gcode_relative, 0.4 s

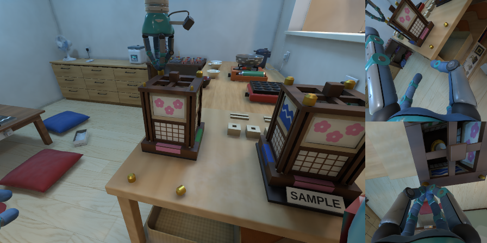R 562 -332 220, 2 0 -100, 34 94 1, 0, tips 0 -7 124, 7 0 124, 0 6 125, -7 0 125. L 400 38 106, 17 -91 -37, -98 -19 0, 28, tips 0 21 123, 95 0 110, 0 -21 123, -92 0 112. Base. Head -41 30. Camera 142 -58 313, 66 -57 -50, -65 -76 0

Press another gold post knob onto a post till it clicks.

T1 G91 G1 X-6.5 Y11.3 Z39.4 A0.0 B0.0 C0.0 S11.1
T1 M100 (thumb) 0.0 -18.0 3.4
T1 M100 (index) 19.4 0.0 4.4
T1 M100 (middle) 0.0 23.3 4.8
T1 M100 (ring) -20.4 0.0 4.7
T2 G91 G1 X0.5 Y0.0 Z-0.2 A0.0 B0.0 C0.0 S27.6
